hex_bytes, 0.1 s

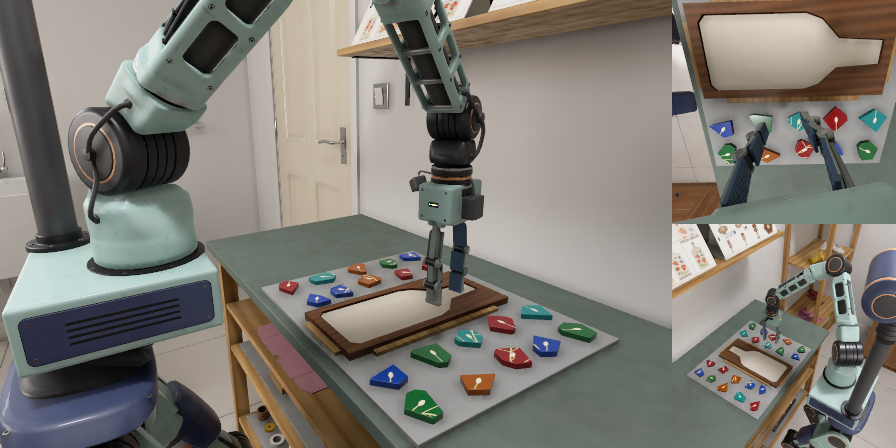R 181 304 663, 0 100 0, 72 0 69, 58. Base. Camera 419, -1 27 96, 100 3 0

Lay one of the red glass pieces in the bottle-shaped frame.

7758F08627FC80172593A800800800
